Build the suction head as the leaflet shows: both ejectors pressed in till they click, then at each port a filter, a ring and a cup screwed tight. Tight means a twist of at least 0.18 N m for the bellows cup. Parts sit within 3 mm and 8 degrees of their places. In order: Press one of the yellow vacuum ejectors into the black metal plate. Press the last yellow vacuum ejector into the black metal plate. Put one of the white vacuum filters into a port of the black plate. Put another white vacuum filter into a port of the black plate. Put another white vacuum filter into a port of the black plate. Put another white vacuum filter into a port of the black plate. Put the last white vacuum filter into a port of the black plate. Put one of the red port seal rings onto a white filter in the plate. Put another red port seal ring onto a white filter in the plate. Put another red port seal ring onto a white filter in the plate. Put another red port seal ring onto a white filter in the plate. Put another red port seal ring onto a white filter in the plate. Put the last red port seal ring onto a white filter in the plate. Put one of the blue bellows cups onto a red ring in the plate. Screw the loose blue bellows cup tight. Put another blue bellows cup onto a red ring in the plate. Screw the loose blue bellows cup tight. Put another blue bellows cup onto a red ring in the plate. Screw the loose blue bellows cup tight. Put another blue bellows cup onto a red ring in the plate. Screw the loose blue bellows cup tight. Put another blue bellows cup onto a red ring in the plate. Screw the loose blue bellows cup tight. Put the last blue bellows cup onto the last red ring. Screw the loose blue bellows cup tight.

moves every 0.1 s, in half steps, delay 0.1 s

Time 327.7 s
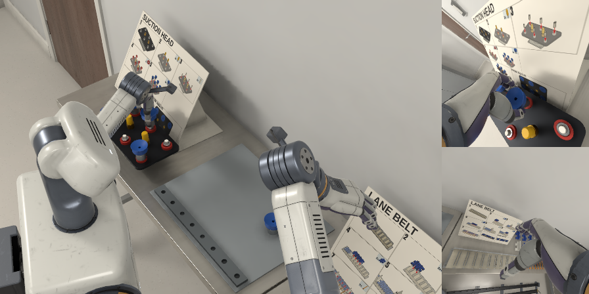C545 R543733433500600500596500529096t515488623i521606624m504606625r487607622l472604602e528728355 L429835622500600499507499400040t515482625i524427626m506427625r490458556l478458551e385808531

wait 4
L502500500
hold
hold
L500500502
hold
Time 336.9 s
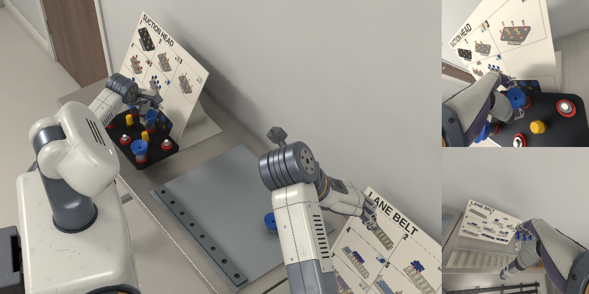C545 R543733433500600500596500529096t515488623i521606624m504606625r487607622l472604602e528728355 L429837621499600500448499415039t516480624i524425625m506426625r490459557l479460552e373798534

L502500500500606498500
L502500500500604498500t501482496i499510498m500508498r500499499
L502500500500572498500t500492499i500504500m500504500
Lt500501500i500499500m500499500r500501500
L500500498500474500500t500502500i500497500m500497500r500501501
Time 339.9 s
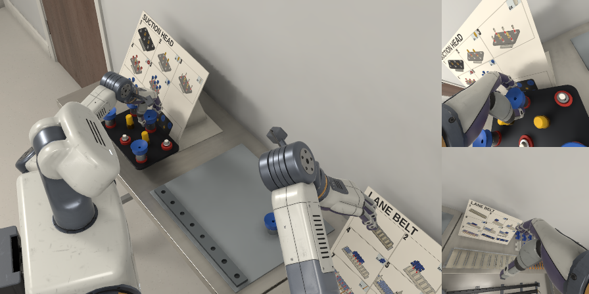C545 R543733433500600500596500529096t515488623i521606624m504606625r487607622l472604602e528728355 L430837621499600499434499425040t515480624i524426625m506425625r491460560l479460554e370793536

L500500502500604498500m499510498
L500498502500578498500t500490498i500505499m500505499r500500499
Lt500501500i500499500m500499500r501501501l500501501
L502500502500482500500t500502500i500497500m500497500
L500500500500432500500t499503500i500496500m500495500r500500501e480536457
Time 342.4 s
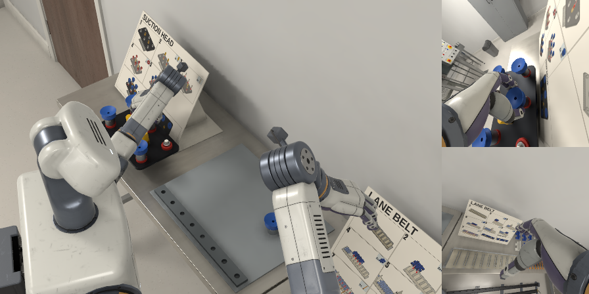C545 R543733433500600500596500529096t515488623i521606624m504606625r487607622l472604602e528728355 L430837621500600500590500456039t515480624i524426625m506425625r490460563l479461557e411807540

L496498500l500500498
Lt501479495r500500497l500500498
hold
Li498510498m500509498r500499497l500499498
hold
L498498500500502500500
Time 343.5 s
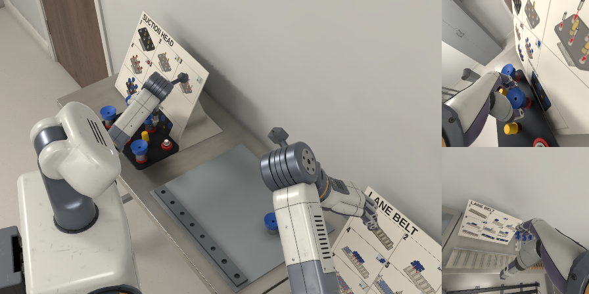C545 R543733432500600500596500529096t515488623i521606624m504606625r487607622l472604602e528728355 L429837621500600500545500411039t516480624i524426625m507426625r490458557l478458551e393809534

L498500500500620498500
L498500498500618498500
L498500498502618498500
L498500500502614498500
L498500500500610498500
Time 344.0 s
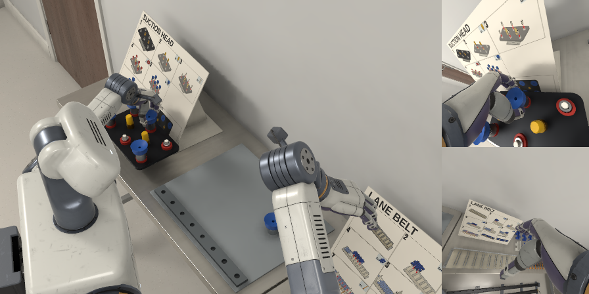C545 R543733433500600500596500529096t515488623i521606624m504606625r487607622l472604602e528728355 L429837621499600500455500411039t516480624i524426625m506426625r490458556l478458551e375802532

L498500500500608498500
L500500500500606498500
L500498500500588498500t500487498i499507499m500506499
L500498500500550498500t500498500i500501500m500501500
L500498500500500500500t500502500i500498500m500498500
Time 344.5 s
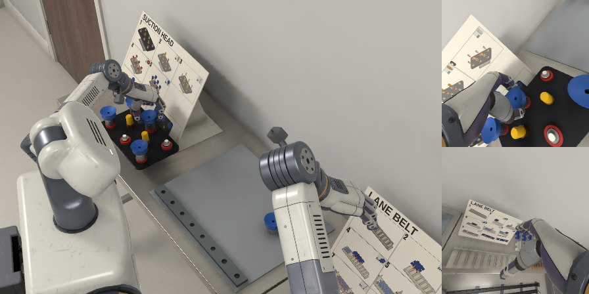C545 R543733433500600500596500529096t515488623i521606624m504606625r487607622l472604602e528728355 L429837622500600500403500478040t516481624i524426625m506425625r490458556l478458551e375789544

L500500498498446500500t500503500i500496500m500496500
L498500498500410500500t500503500i500496500m500496500e483552443
L498500498500394500500e497562438
L502498500502392500500t500502500i500499500m500499500r500500501l500500501
L504500502502390500500
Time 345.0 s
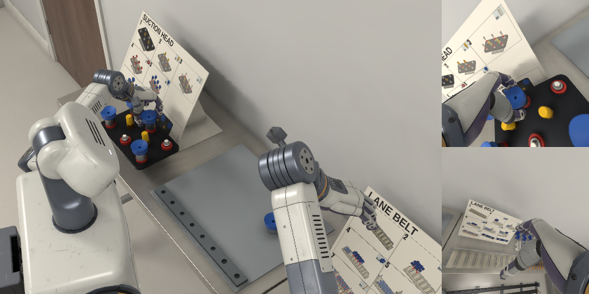C545 R543733432500600500596500529096t515488623i521606624m504606625r487607622l472604602e528728355 L429837621500600499440500420049t516485624i524421625m506421625r490458556l478458551e373799533

L502502500500384500500r500500503l501502504
L502500502500382500500r500501504l500501503
L502500502500382502500r500501503l501502505
L502500500500382502500t499500500r501503504l500500503
L500500500500384502500r500502504l500500503
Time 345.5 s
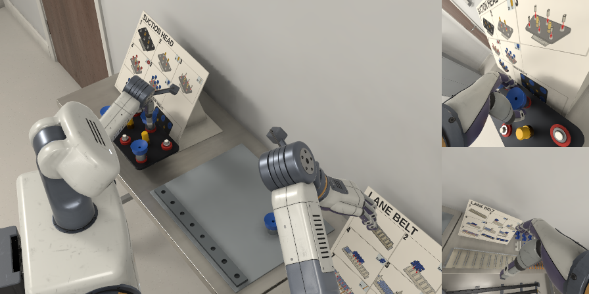C545 R543733433500600500596500529096t515488623i521606624m504606625r487607622l472604602e528728355 L429837621501600500538500407049t516485624i524421625m506421625r490459561l478460556e391810532

L500500500498382502500l500500502
L500500500498390502500t500495500i500505500m500505500r500499503l501501503
L502498500498430504500
L502500498498480504500t500495500i499505500m500505500r500499502
L498500500498542502500t501500500i499500500m500501500e455506488
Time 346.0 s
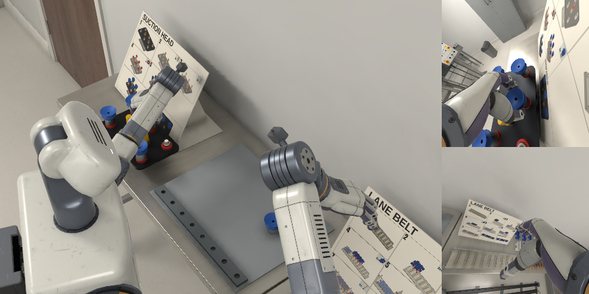C545 R543734433500600500596500529096t515488623i521606624m504606625r487607622l472604602e528728355 L430837622500600501589500455043t514483624i524425625m506425625r490460565l479461559e411809539

L498500500498588500500t501492499i499504500m500504499r500500499l500500499
L498500498500612500500t501484497i499508499m500507498r500500497l500500497
L500500498500616500500t500477495i499510498m500510497l501500497e388496464
L500500498500620500500t500479495r500500497
L498500500500618498500t500478495i499512498m500511497r500500497l501499497
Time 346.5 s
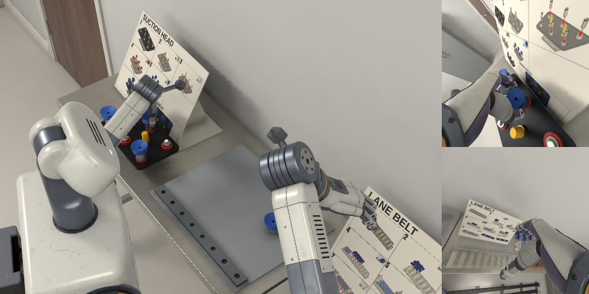C545 R543733433500600500596500529096t515488623i521606624m504606625r487607622l472604602e528728355 L429837621499600500519500402040t516480624i523426625m506426625r490460563l479461557e387809532

L498500500500618498500
L498500500500618498500r500500497
L498500500500614498500t500479495r500500497l500500498
L498500500500608498500
L498500500500608500500
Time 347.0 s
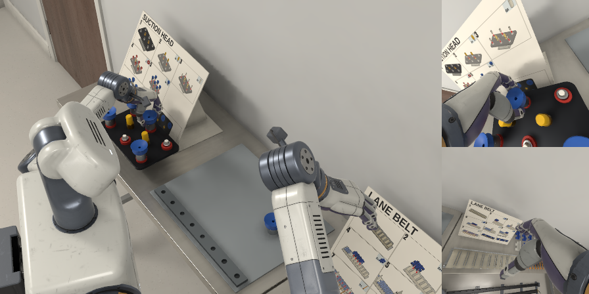C545 R543733433500600500596500529096t515488623i521606624m504606625r487607622l472604602e528728355 L429837621500600500434500424039t515480624i524426626m507426625r490460559l479460554e372799533

L500500500500608500500t500481496i499511498r500499498l500500499e529458559
L500498500500580498500t500491499i499505499m500505499r500500499
Lt500501500i500499500m500499500r500500501l500500501
L498500498498478500500t500502500i500497500m500497500l500500501
L498500498498432500500t500504500i500495500m500495500r500500501
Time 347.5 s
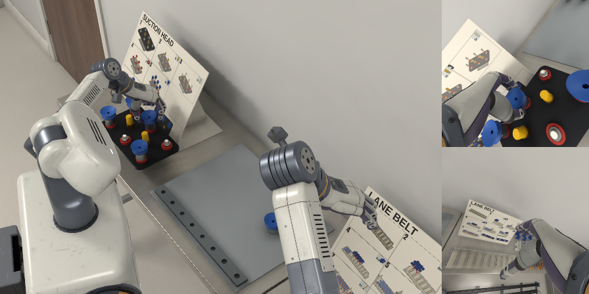C545 R543733433500600500596500529096t515488623i521606624m504606625r487607622l472604602e528728355 L429837622500600500404500471043t515482624i524424626m507424625r490460559l478460553e375791543

L498500498500406500500
L500498500500398500500m500498500
L502500500500396500500r500500502l500500502e502540462
L504500500500394500500r500500503l501501503
L502502500502390500500r500500504l501501504
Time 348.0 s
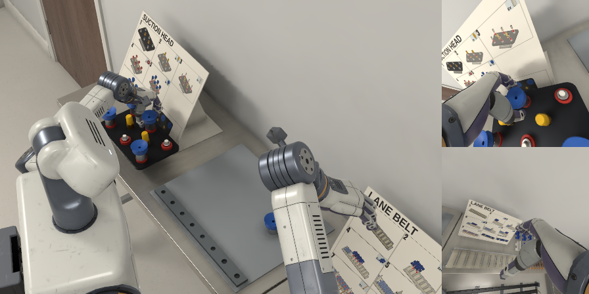C545 R543733433500600500596500529096t515488623i521606624m504606625r487607622l472604602e528728355 L429837621500600499460499408050t515485624i524421626m507421625r491460561l478460555e373800532

L502500502502386500500r500499503l500501504
L502500502500384500500r499499503l500500503
L502500502498384502500r500500502
L500502500498382502500r500500502
L500500500498382502500
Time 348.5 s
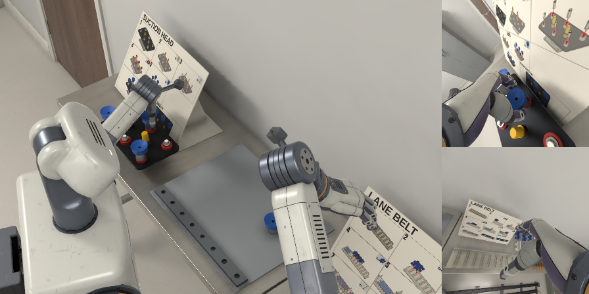C545 R543733432500600500596500529096t515488623i521606624m504606625r487607622l472604602e528728355 L429837622501600500549500413050t515485624i524421626m507421625r490460565l479461559e390808533

L502500498498392502500t500495500i500505500m500505500e606486543
L502500498498434502500
Lt500495500i500506500m500505500
Lt500499500i500501500m500501500
Lt501491499i499504499m500504499r500500499l500500499
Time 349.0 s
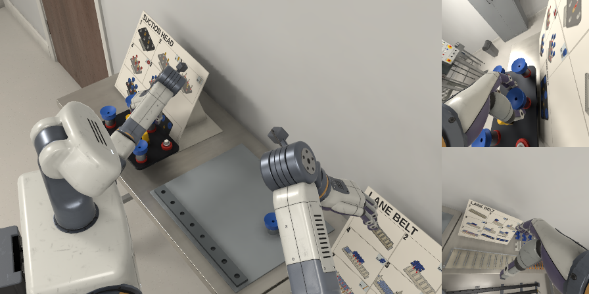C545 R543733433500600500596500529096t515488623i521606624m504606625r487607622l472604602e528728355 L429837621500600501590500456043t515483625i524425626m507425626r490460565l479461559e409807540

L500500500t501482497i499508499m499507498r500500497l500500497
Lt501477495i499510498m499509497l501500497
Lr500500497
L498500500500528500500t502477495i499512498m500511497r500500497l501499498
L498500500500572500500l501499498
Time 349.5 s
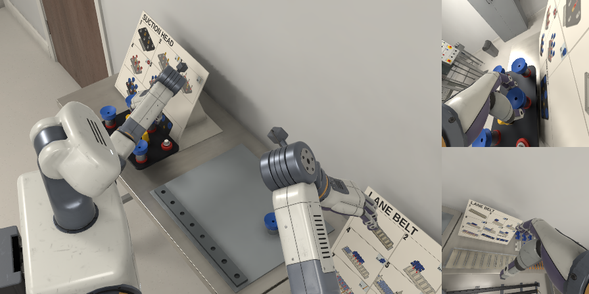C545 R543733433500600500596500529096t515488623i521606624m504606625r487607622l472604602e528728355 L430837621500600500589500454040t515481624i524426625m506426625r491460562l479461556e409807541

L498500500500604500500r500500497l500500498
L498500500500618500500r499500497l500500498e386496464
L500500500500620500500
L500500500500618498500r500499498l500499498
L500500500500614498500t500478495m500509498r500499498
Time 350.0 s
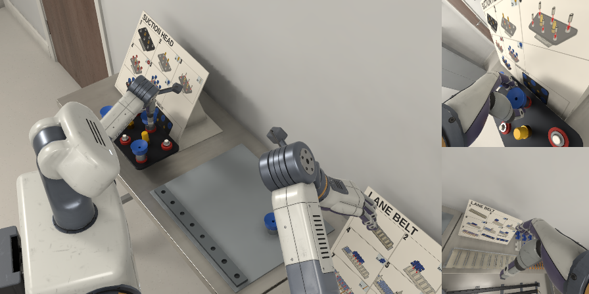C545 R543733433500600500596500529096t515488623i521606624m504606625r487607622l472604602e528728355 L429837621499600500517500401039t516481625i524426626m506427625r490460558l479460553e386807533

L500500498500614498500
L500500498500612498500
L500502498500608498500t501480495i499511497m500510497r500499499l500499499
L500502498500602498500t502481496i499511498
L498500500500604498500m500509497
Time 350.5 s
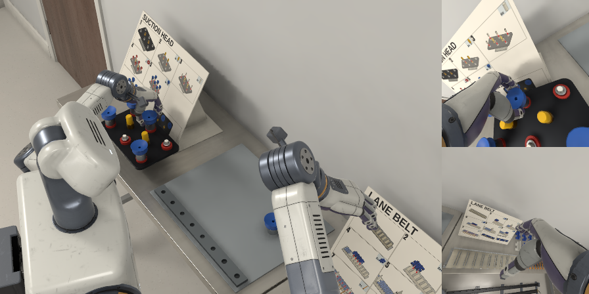C545 R543733433500600500596500529096t515488623i521606624m504606625r487607622l472604602e528728355 L429837622499600500428500430039t514480624i524426625m506426625r490458556l478459551e370795535

L500500500500598498500t502485497i499508499m500507498
L500500498500562498500t500495499i499503499m500503499
L500500498498518500500t499501500i500499500m500499500
L498500498498460502500t499503500i500497500m500497500
L500500498500418500500t500505500i500495500m500495500e479546447
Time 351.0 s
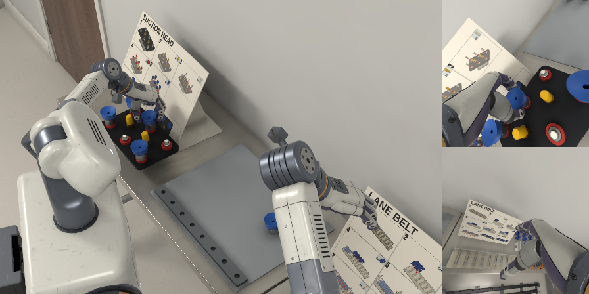C545 R543733433500600500596500529096t515488623i521606624m504606625r487607622l472604602e528728355 L429837622500600500403500475042t514482624i524425625m506425625r490458556l478459551e374788544

L500500498500398500500e487558439
L500498500502396498500
L502498502502394500500t500501500i500499500r500500503l500500502e516546463
L502500502500392500500i500501500r500501504l500501503
L502500502500388500500t500499500r500503505l501502506
